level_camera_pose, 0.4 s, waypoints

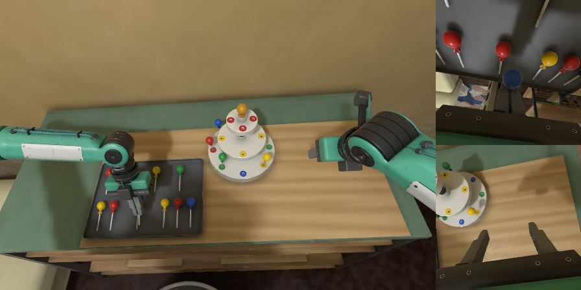R 232 521 309, -1 90 44, 100 0 2, 70. L -277 686 236, 3 89 -46, 100 -1 4, 3. Base. Camera 763, -6 83 55, 100 7 0
R558630327499590544600500502070 L431672309503589454600499504003 B500500500

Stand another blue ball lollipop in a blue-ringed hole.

L461670312505600499600495506000
